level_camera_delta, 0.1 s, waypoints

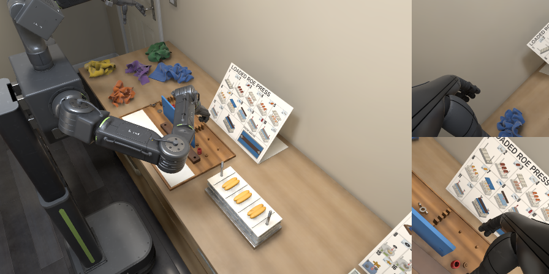R -37 892 967, -19 98 -7, 77 19 61, 80, tips 12 -7 104, 20 86 106, 5 85 105, -8 34 55, -18 33 50. L -331 629 1400, 17 98 9, -86 20 -46, 81, tips 13 10 103, 18 -89 104, 3 -90 105, -11 -90 102, -24 -88 86. Base. Camera 1082, 0 71 70, 100 0 0

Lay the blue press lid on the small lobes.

R453505569501499497499t500500500i500500500m500500500r500500499l500500499 L500500500500500500500 B500500500
